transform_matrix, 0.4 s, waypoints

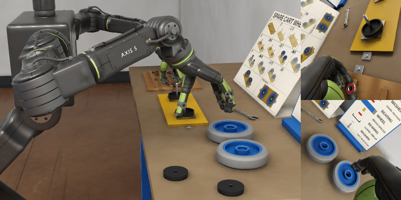R 417 -375 129, 0 -1 -100, 97 25 0, 96, tips 15 -12 123, 21 106 124, 4 106 125, -13 107 122, -28 104 102. L 432 259 2, 1 -2 -100, -71 71 -2, 11, tips 17 -24 107, 19 -58 109, 6 -43 74, -10 -40 66, -22 -39 60. Base. Camera 200 -1458 508, 8 95 -31, 100 -9 -2
right matrix: -0.254 0.967 -0.002 0.417 0.967 0.254 -0.009 -0.375 -0.008 -0.004 -1.000 0.129; gripper: 0.096; thumb: 0.015 -0.012 0.123; index: 0.021 0.106 0.124; middle: 0.004 0.106 0.125; ring: -0.013 0.107 0.122; little: -0.028 0.104 0.102
left matrix: -0.708 -0.706 0.013 0.432 -0.706 0.708 -0.017 0.259 0.003 -0.021 -1.000 0.002; gripper: 0.011; thumb: 0.017 -0.024 0.107; index: 0.019 -0.058 0.109; middle: 0.006 -0.043 0.074; ring: -0.010 -0.040 0.066; little: -0.022 -0.039 0.060
base: 0.000 0.000 0.000

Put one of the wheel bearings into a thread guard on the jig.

right matrix: -0.254 0.967 -0.003 0.417 0.967 0.254 -0.008 -0.375 -0.007 -0.005 -1.000 0.129
left matrix: -0.708 -0.706 0.012 0.431 -0.706 0.708 -0.017 0.259 0.003 -0.021 -1.000 0.003; gripper: 0.006; thumb: 0.017 -0.027 0.106; index: 0.018 -0.055 0.106; middle: 0.006 -0.043 0.070; ring: -0.010 -0.040 0.062; little: -0.020 -0.039 0.057
